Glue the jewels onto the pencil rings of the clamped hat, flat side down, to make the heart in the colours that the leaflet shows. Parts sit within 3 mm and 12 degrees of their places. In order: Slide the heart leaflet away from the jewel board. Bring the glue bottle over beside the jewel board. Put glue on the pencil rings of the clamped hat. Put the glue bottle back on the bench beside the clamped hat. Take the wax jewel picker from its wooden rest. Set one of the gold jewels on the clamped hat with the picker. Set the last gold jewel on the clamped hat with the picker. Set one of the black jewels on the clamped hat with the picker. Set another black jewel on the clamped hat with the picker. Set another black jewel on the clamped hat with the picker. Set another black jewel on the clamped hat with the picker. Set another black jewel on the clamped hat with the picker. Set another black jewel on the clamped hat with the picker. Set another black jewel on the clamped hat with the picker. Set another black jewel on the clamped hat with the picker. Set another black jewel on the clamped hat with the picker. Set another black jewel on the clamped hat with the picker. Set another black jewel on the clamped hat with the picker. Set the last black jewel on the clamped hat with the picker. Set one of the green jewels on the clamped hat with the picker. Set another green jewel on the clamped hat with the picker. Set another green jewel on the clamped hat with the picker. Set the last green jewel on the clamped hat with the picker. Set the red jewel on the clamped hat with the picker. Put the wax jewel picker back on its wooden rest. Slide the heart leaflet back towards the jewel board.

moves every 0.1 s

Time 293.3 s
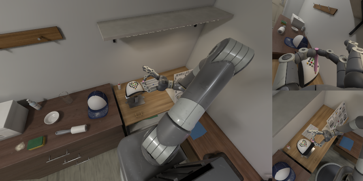C553 R516650382402506519512442581003t500483658i530594676m500509661r470595677e578558327

R536523497516505473500
R533528499513510474500
R530531501509515477500
R528533503505518479500
R526535505500522482500
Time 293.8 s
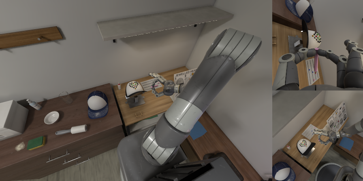C553 R534667383421541546501426568003t500483658i530594676m500509661r470595677e569547320

R523536505495525485500
R520536505490526488500
R517536505487527489500
R515535505484527490500
R512534505482526491500
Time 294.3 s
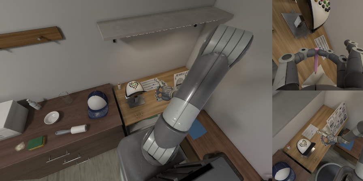C553 R545687386459566563523440577003t500483658i530594676m500509661r470595677e564545322

R509533506480524491500
R507533505478523491500
R505533504477522491500
R503533503477520491500
R501533502476518491500
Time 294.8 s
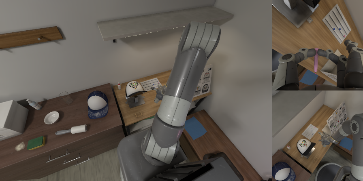C553 R550706388492591540548468582003t500483658i530594676m500509660r470595677e549547333

R499535501476517492500
R497536500478514492500
R495536498481511493500
R495531498488506495500
R497524498
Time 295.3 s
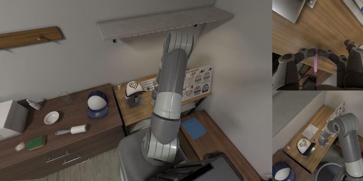C553 R549725386507599509561489578003t500483658i530594676m500509660r470595677e541561348

R499513499
hold
hold
hold
R499505500
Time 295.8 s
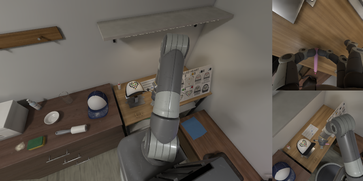C553 R549727386508599509561488578003t500483658i530594676m500509661r470595677e539564351

R499510500
R499511500
R500509499
R500505499
R500503500t500506497m500489493
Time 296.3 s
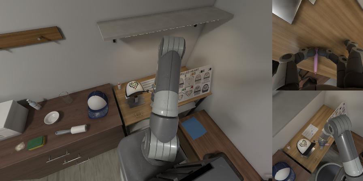C553 R548731386508599509561488578003t500483658i530594676m500509661r470595677e538567354

Rt500502499m500496498
Rt500499500m500501500
Rt500498500m500502500
Rt500496500m500503500
Rt500495500m500504500
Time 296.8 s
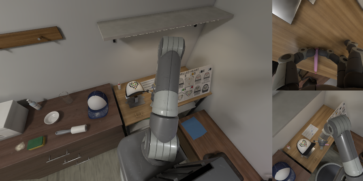C553 R548732386508599509561488578008t500480658i530594676m500512661r470595677e537568354

Rt500490500i500514493m500513499r500514492
Rt500494499i500520489m500511499r500522487
Ri500522487r500523486
Ri500516489r500516489
Ri500511491r500509492
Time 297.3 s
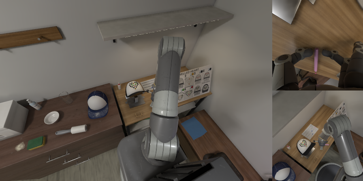C553 R548732386508599509561488578026t500474657i530619662m500523660r470620661e537568354

Ri500507494r500505495
Rt500501501r500503497
Rr500503497
Ri500501499r500503497
Rr500503497
Rr500503497
R500499500500501500500r500503497
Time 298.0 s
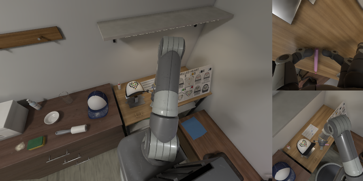C553 R548732386508599509561488578025t500475658i530624657m500523660r470617664e537568354

R500495499500506499500
R501491498501512498500
R502489497502523498500r500506495
R503489497503534497500r500506495
R504490497504541496500
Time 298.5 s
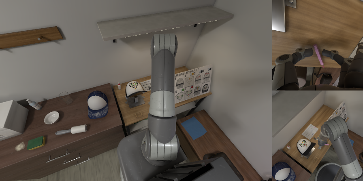C553 R549727385515599508587483546025t500475658i530625657m500523660r470618663e528564353

R503491497505544497500r500505496
R503492497506545498500r500505496e475499498
R504493497506545498500r500505496e477500498
R504494497507545498500r500504496e480501498
R503495497508545499500e484501498
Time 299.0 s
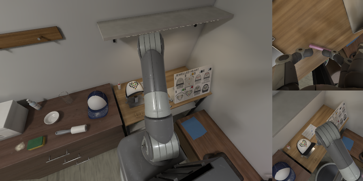C553 R552722383523597503590480460025t500475658i530625657m500523660r470622659e516563351

R504495497508544501500r500503497
R505495496508544502500r500505496
R506496496508544502500
R506496495507545504500r500503497
R508496494506544505500
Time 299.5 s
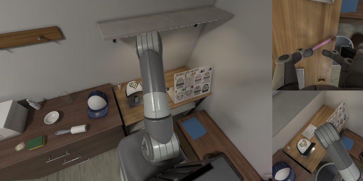C553 R555720381518598499527494404025t500475658i530625657m500523660r470625657e514563350

R511497492505543506500
R513499490503543508500
R515500488502542509500e533498500
R517503486500537509500e535500501
R517506485499531508500e532504503
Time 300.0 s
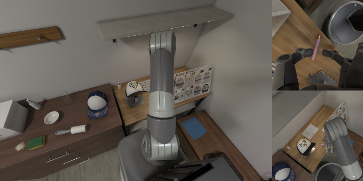C553 R562720374501600495452496412025t500475658i530625657m500523660r470625657e527562351

R512508489498521506500e524507504
R507508494499512504500e515507504
R503505497499505502500e507504502
Re503501500
hold
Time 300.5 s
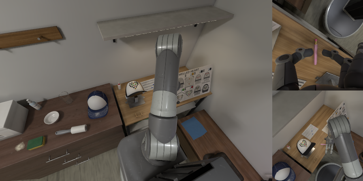C553 R565723372495600494438492422025t500475658i530625657m500523660r470625657e534564352

hold
hold
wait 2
R501504500
R501509500
R501514501501499500500
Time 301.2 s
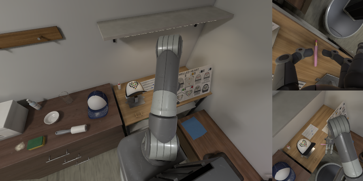C553 R565726372495600493439492422025t500475658i530625657m500523660r470625657e535566353

R501515501
R500514500
R500510500
R500507500
R500504500
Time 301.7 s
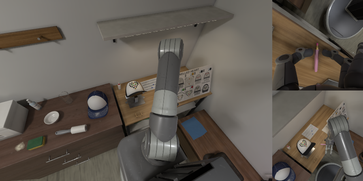C553 R565732372495600494439492421025t500475658i530625657m500523660r470625657e538571356

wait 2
Rt500504500m500496500
Rt500505500m500495500
Rm500495500
Rt500504500m500495500
Rt500503500m500495500
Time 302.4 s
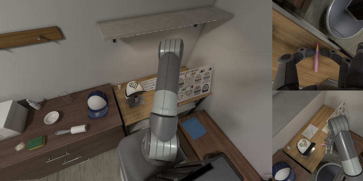C553 R565732372495600494439493421015t500479658i530625657m500518660r470625657e539571356

Rt500503500m500495500
Rt500504500m500495500
Rt500504499m500495500
Rt500504499m500495500
Rt500501499m500498499r500499501
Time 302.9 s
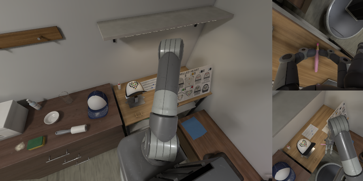C553 R565732372495600494439493421006t500483658i530625657m500512661r470625657e539571356

Rt500502498i500496504m500496497r500495504
Rt500503498i500493506m500494497r500493506
Rr500493506
Ri500497503r500494505
Ri500497502r500495504
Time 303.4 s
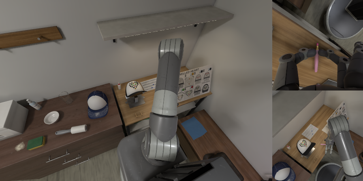C553 R565732372495600494439493421004t500483658i530619662m500511660r470617664e539571356

Ri500497502
R500497500
R499494500i500497502r500498501
R496490498500499500500
R492486496501496501500t500504498i500497502m500494496r500498501
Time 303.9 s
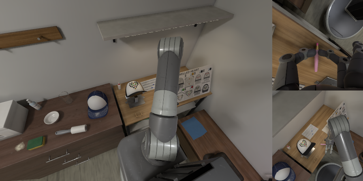C553 R564729372495600494440493421004t500483658i530614665m500511660r470613666e537569354

R480481491504488502500t500505498i500496503m500493496r500497502
R467478486507479503500i500495503m500492496r500496503
R455483484507468502500i500495503m500491495r500495503
R448491484505459499500t500506497i500495503r500495503
R443498484502458497500i500495503m500489494r500495503
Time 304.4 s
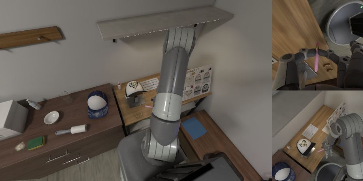C553 R542720364495600501492501400004t500484658i530607670m500511660r470607670e539555344

R440501484499462496500t500507497i500495503r500495503
R445504485498471497500i500495503m500488493r500495503
R455506487498481497500t500508496i500495503m500487492r500495503
R471507491499488498500i500495503m500486492r500495503
R484507495499493499500t500509495i500495503m500486491r500495502
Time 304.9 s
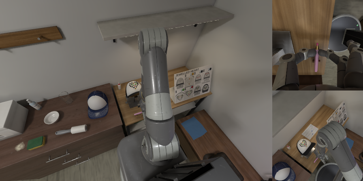C553 R519723357501600498535498406003t500484658i530600674m500511660r470600674e516556345

R494504498499497500500i500495502r500496502
R499501500
R500500500t500508496i500497501r500497501
hold
R500501500
R500505501
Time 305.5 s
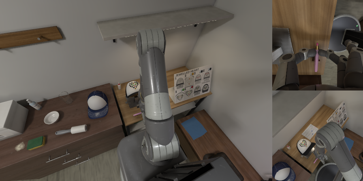C553 R518724357501600497536497407003t500484658i530595676m500511660r470594676e514557346

R500509501
R500510501
R500508501
R501506500
Rt500506497m500489494
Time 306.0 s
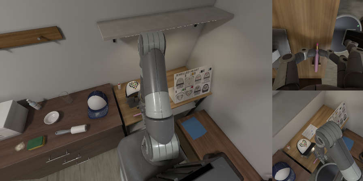C553 R518729357501600497536497407003t500484658i530595676m500511660r470594676e516561350

R500501500t500502499m500496498
Rt500499500m500501500
Rt500498500m500502500
Rt500496500m500504500
Rt500495500m500505500
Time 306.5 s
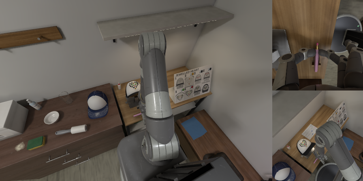C553 R518729357501600497536497407007t500482658i530595676m500513661r470594676e516561350

Rt500491500i500514492m500511500r500514493
Rt500493500i500517491r500517491
Ri500517490r500521488
Ri500515490r500518488
Ri500513490r500513490
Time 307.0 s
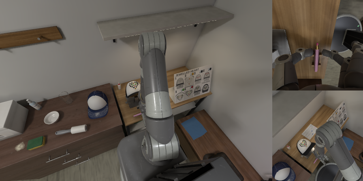C553 R518729357501600497536497407026t500474658i530614666m500524661r470617664e516561350

Ri500510492r500507494
Ri500506495r500504496
Rr500504496
Rr500504496
Ri500501499r500505496
hold
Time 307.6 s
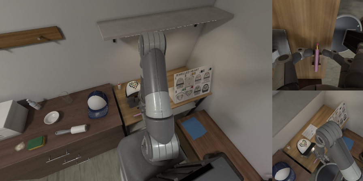C553 R518729357501600497536497407027t500474658i530624657m500524661r470622660e516561350

R500499500
R500496500r500501499
R500492500
R500488500
R502484500
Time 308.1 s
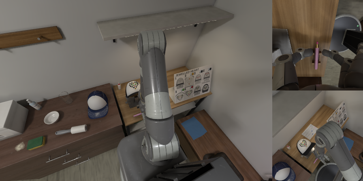C553 R518726357501600497536497407027t500474658i530625657m500524661r470625656e515558347

R513478501499502500500e503481484
R527472503497506500500e506479482
R541469504493514500500e501482483
R549470506490521498500e495489488
R550472507491524495500e490496494
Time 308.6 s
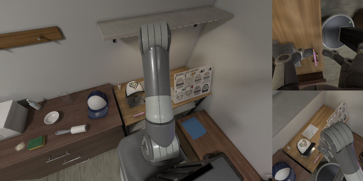C553 R534711359500599489517489402027t500474658i530625657m500524661r470625657e516549339

R546475507492524493500e488501499
R531484505495516494500e491503502
R516493503498507497500e495503502
R506498501e497502502
R502499500499501499500e498501501
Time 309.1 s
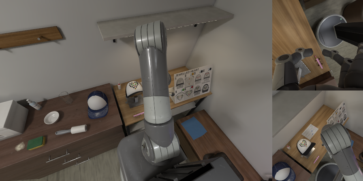C553 R548703361503598481491482402027t500474658i530625657m500524661r470625657e513549338

hold
hold
hold
Rt500493507i500495504m500507506r500495504
Rt500474518i500485512m500528517r500484512
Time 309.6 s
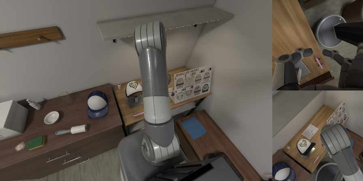C553 R548703361503598481491481402033t500471662i530622659m500527664r470622659e513549339

Rt500449520i500474518m500552519r500475517
Rt500444512i500471517m500557510r500471517
Rt500459502
Rt500479497
Rt500489497i500496502m500506499
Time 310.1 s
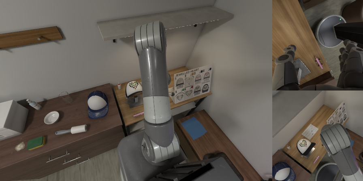C553 R548703361503598481491481402152t500412678i530592677m500588678r470592678e513549339

Rt500494498
R500500501t500501499i500494501m500496500r500495501
R502497504t500511499i500487500m500488499r500487500
R504492510500499500500m500489500r500488500
R508484522500496499500t500510499i500490499m500490499r500490499
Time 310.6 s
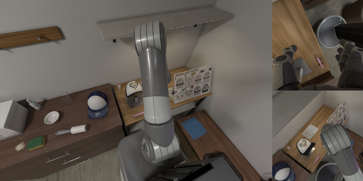C553 R549701363503598481491481402138t500417676i530579678m500579678r470580679e513549338

R513476532500492496500t500508500i500489500m500489500r500489500
R517469540498487491500t500507500i500488500m500489500r500488500
R519466545496482486500t500506500i500488500m500488500r500488500
R520466547495480481500t500507500i500488500m500489500r500489500
R520467547494481479500t500507500i500488500m500489500r500488500
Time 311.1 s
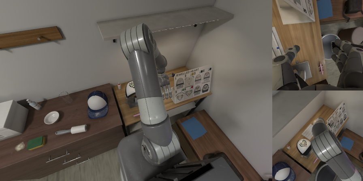C553 R560683387531593480516474405110t500428676i530561678m500562678r470562678e502552338

R520467547493483479500t500508500i500488500m500488500r500488500
R522467547493484480500t500509499i500488500m500488500r500488500
R523467547493486482500t500510499i500488500m500488500r500488500
R524468545494489485500t500511500i500488500m500488500r500488500
R522473540495491488500t500511500i500488500m500488500r500488500e500520515
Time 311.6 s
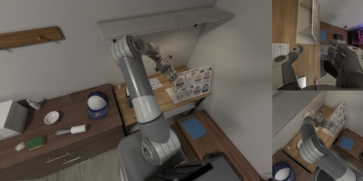C553 R573664412563576482528456415080t500441676i530544678m500544678r470544678e491565345

R520478532497493491500t500511500i500488500m500488500r500488500
R515486521498495494500t500510500i500495500m500495500r500495500
R511494512499497496500t500512500i500495500m500495500r500495500
R506498506t500512500m500497500r500497500
Rt500512500
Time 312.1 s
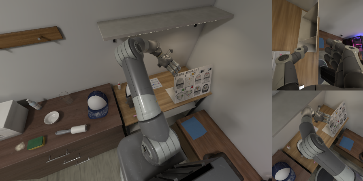C553 R579659421570570484530451418055t500456676i530534678m500535678r470535678e493570350

Rt500501500
Rt500504499i500496499m500496499r500496499
Rt500501500i500499500m500499500r500499500
Rt500507499i500498499m500497499r500497499
Rt500503500i500502500m500501500r500501500
Rt500503500i500499500m500499500r500499500
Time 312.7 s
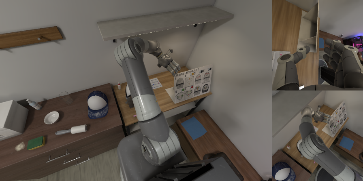C553 R579659421570570484530451418046t500463675i530532678m500532678r470532678e493570350

Ri500502501m500502501r500502501
hold
R501501499m500501500r500501500
R505506499
R511511498
R517516497
R520520495
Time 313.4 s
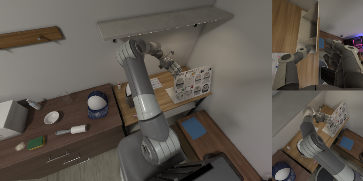C553 R584664420570570484530451418046t500464676i530533678m500533678r470533678e495572352

R521521495
R519519496
R515515497
R510510497
R505505498
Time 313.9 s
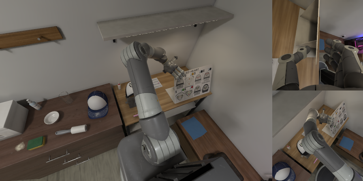C553 R593673418570570484530451418046t500464676i530533678m500533678r470533678e498577356

hold
hold
Rt500504500i500495500m500496500r500496500
Ri500494500m500495500r500495500
Rt500504500m500495500
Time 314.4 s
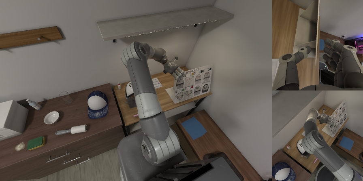C553 R593673417570570484530451418041t500466676i530530678m500531678r470531678e499577356

Rt500504500i500494500m500495500r500495500
Rt500504500i500494500m500495500r500495500
Rt500504500i500494500m500495500r500495500
Rt500504500i500494499m500495500r500495500
Rt500504500i500494499m500495500r500495500
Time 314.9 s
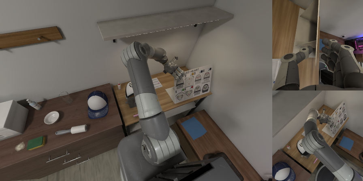C553 R593673417570570484530451418027t500472675i530521678m500523678r470523678e499577356

Rt500504500i500495500m500495500r500495500
Rt500504500i500496500m500495500r500495500
Rt500504500i500496500m500495500r500495500
Rt500504500i500495500m500495500r500495500
Rt500504500m500495500r500495500
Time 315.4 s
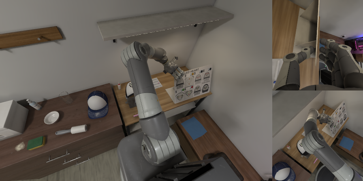C553 R593673417570570484530451418015t500477675i530514678m500516678r470516678e499577356

Rt500504500i500496500m500495500r500495500
Rt500504500i500495500m500495500r500495500
Rt500504500i500495500m500495500r500495500
Rt500504500i500495500m500495500r500495500
Rt500504500m500496500r500496500
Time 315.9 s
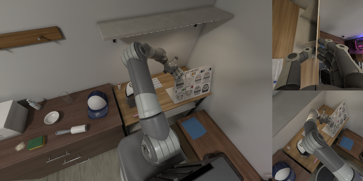C553 R593673417570570484530451418003t500483675i530508678m500509678r470509678e499577356

Rt500504500
Rt500499500m500499500r500499500
Rt500502499i500498499m500498499r500498499
Rt500505498i500497498m500497498r500497498
Ri500496498
Rt500506498m500497499r500497499
Ri500497499
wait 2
R495498499m500497499
R490498497
R483498494
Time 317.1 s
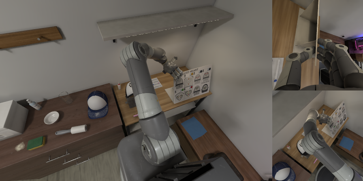C553 R591673417570570484530451418000t500484675i530507678m500507678r470507678e497576355

R477498491
R473499490
R470499489499499499500e483492488
R470499489e484491487
R470499489500500500500e483493487
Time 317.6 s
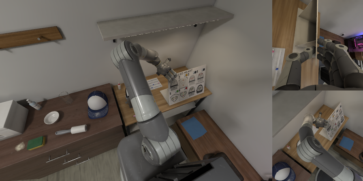C553 R576673411570569485531451419000t500484675i530506678m500507678r470507678e488572349

R470499489
R470499489500500500500
R470500489
R470500489
R470499489
